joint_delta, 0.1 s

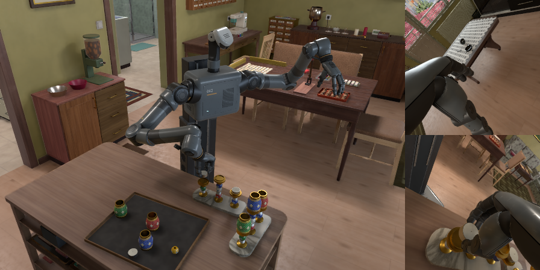R joints 6 58 -3 124 100 -97 -66, 398 -249 148, 0 -1 -100, -32 95 -1, 30, tips 16 23 123, 26 70 125, 6 69 125, -14 43 57. L joints 0 76 47 120 85 -104 20, 423 462 449, 0 0 -100, -100 0 0, 96, tips 17 13 122, 29 -106 123, 6 -107 125, -18 -107 121. Torso joints 678. Camera 1442 -857 1020, -76 43 -49, 49 87 2

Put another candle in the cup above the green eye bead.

R498498499498499502496485t501512498i500494499m500493498r500500500
